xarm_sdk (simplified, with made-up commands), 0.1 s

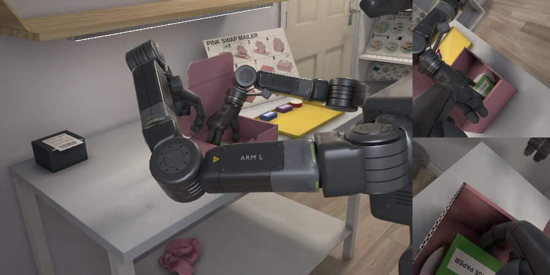R 588 17 28, 0 -1 -100, 3 100 -1, 73, tips 15 3 124, 24 91 126, 6 91 125, -10 43 56, -22 42 51. L 563 196 156, 14 3 -99, 15 99 5, 50, tips 15 -14 124, 24 -80 125, 7 -79 125, -10 -40 67, -22 -39 60. Base. Camera -177 835 549, 66 -64 -39, -71 -70 -5
right.set_servo_cartesian([588.1, 16.9, 28.3, -179.6, 0.1, 178.3])
right.set_gripper_position(644)
right.move_thumb(14.6, 3.3, 124.4)
right.move_index(23.6, 90.8, 125.5)
right.move_middle(6.0, 91.3, 125.2)
right.move_ring(-10.1, 43.5, 55.8)
right.move_little(-22.1, 42.0, 50.9)
left.set_servo_cartesian([563.4, 196.1, 155.6, 177.1, 7.8, 170.8])
left.set_gripper_position(444)
left.move_thumb(14.8, -14.3, 124.5)
left.move_index(24.2, -79.5, 125.3)
left.move_middle(6.5, -79.3, 125.0)
left.move_ring(-10.1, -40.3, 66.6)
left.move_little(-21.7, -38.8, 59.5)
base.move(0.0, 0.0, 0.0)

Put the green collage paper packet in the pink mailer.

right.set_servo_cartesian([588.0, 15.8, 26.6, -179.7, 0.0, 178.2])
right.set_gripper_position(703)
right.move_thumb(15.6, -1.8, 124.4)
right.move_index(23.6, 92.3, 125.5)
right.move_middle(6.0, 92.9, 125.1)
right.move_ring(-10.2, 43.7, 55.6)
right.move_little(-21.4, 41.2, 50.8)
left.set_servo_cartesian([563.4, 195.9, 155.9, 177.1, 7.8, 170.8])
left.set_gripper_position(441)
left.move_thumb(14.9, -14.7, 124.5)
left.move_index(24.2, -79.6, 125.3)
left.move_ring(-9.9, -40.4, 67.0)
left.move_little(-21.5, -38.8, 59.5)
base.move(0.1, 0.0, 0.0)
